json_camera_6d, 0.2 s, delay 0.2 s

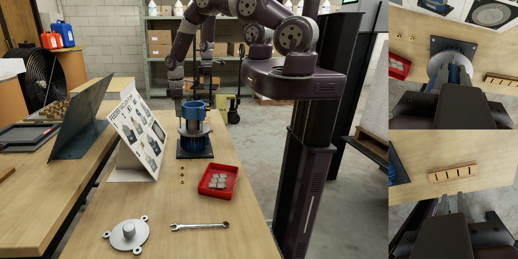R 68 -240 1313, 0 92 40, -3 -40 92, 20. L -68 -76 1045, 6 92 40, -4 -39 92, 23. Base. Camera 534, -1 -92 -40
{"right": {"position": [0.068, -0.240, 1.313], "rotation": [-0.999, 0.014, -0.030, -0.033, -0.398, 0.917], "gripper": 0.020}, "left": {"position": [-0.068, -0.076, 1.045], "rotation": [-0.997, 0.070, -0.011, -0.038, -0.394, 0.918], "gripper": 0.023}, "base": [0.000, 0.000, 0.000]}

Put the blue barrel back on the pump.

{"right": {"position": [0.068, -0.240, 1.314], "rotation": [-0.999, 0.013, -0.030, -0.033, -0.399, 0.916], "gripper": 0.020}, "left": {"position": [-0.067, -0.069, 1.048], "rotation": [-0.997, 0.081, -0.006, -0.037, -0.395, 0.918], "gripper": 0.000}, "base": [0.000, 0.000, 0.000]}
